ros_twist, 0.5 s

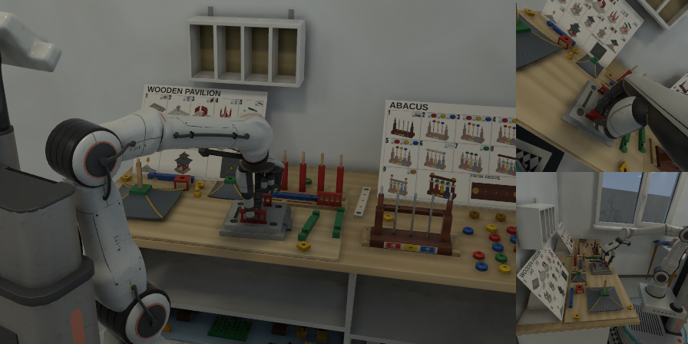R 512 -3 76, 1 0 -100, 93 37 1, 10, tips 21 51 176, 34 83 178, 9 83 178, -14 60 80, -31 60 72. Base. Camera -636 -694 751, 79 46 -39, 51 -86 1

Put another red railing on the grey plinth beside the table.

twist: {linear: {x: -0.001, y: 0.000, z: 0.000}, angular: {x: 0.00, y: 0.00, z: 0.00}}
gripper: {position: 0.022}
thumb: {thumb_x: 0.000, thumb_y: -0.010, thumb_z: 0.000}
index: {index_x: 0.000, index_y: 0.010, index_z: 0.000}
middle: {middle_x: 0.000, middle_y: 0.017, middle_z: 0.001}
ring: {ring_x: 0.000, ring_y: -0.003, ring_z: 0.016}
little: {little_x: -0.001, little_y: -0.004, little_z: 0.014}
cmd_vel: {linear: {x: 0.000, y: 0.000}, angular: {z: 0.000}}
